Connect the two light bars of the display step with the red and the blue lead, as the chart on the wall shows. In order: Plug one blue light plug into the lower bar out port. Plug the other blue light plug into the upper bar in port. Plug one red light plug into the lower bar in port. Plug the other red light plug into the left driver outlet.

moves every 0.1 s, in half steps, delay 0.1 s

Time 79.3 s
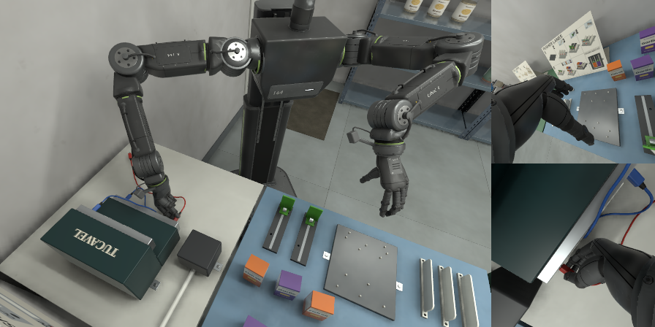C550 R455686352568558456447581524006t513530604i519549606m506548604r492536547l482535543e423597425 L588627339500600500476500597081t513510603i518411604m503410605r489410602l476412586e640569410

hold
R500498487
R500496487
R499496484
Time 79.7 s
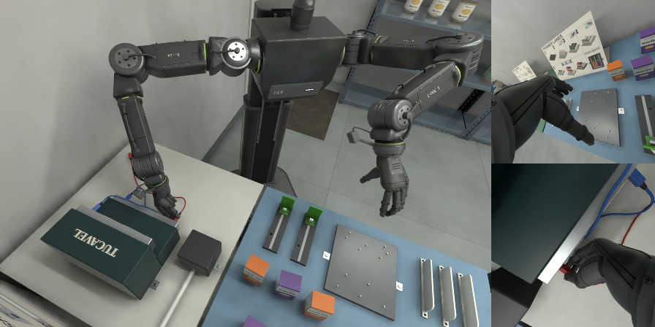C550 R455686352568558456447581524006t512530604i519549606m506548605r492536547l482535543e423597424 L588627339500600500476500597081t513510603i518411604m503410605r489410602l476412586e640569410

R499496484
R500496487
R501494486
hold
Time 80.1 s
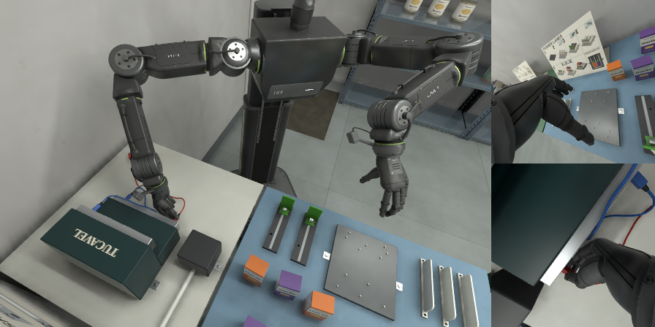C550 R454686351568558456447581524006t512531604i520549606m506549605r492536547l482535543e423597424 L588627339500600500476500597081t513510603i518411604m503410605r489410602l476412586e640569410

Ri496480490
hold
hold
R502496494
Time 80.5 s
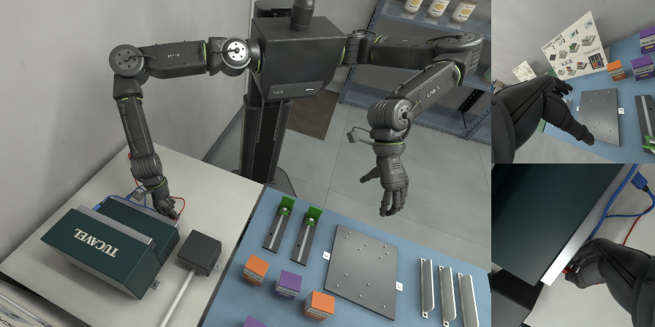C550 R454686351568558456447581524006t511531604i521549606m506549605r492536547l482535543e423598424 L588627339500600500476500597081t513510603i518411604m503410605r489410602l476412586e640569410

R502498501
R503498502
R505498504
R503496502
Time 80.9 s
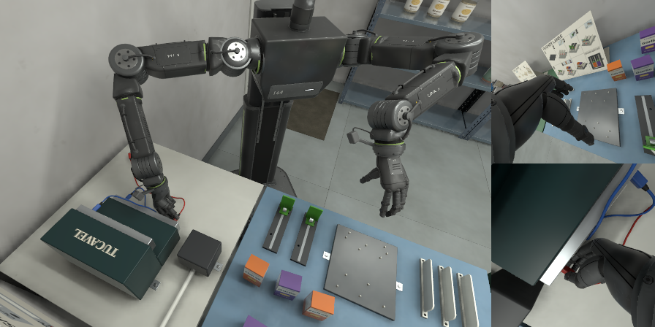C550 R454686351568558456447581524006t512531604i522549606m506549605r492536547l482535543e423597424 L588627338500600500476500597081t513510603i518411604m503410605r489410602l476412586e640569410

hold
hold
Rt502520492i496490496m499491496
R503498500t499500500i500499500m500499500
Rt500499500i500501500m500501500
